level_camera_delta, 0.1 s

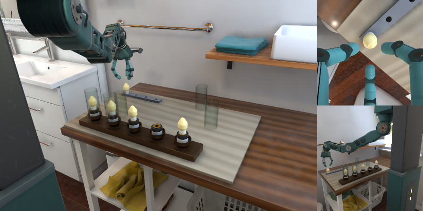R -188 408 1188, 0 100 0, -24 0 -97, 42, tips 0 -29 152, 25 15 152, -25 14 152. Base. Camera 528, -2 44 90, 100 4 0

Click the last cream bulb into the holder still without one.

R500518500500500500501t500500500i500500500m500500500 B500500500
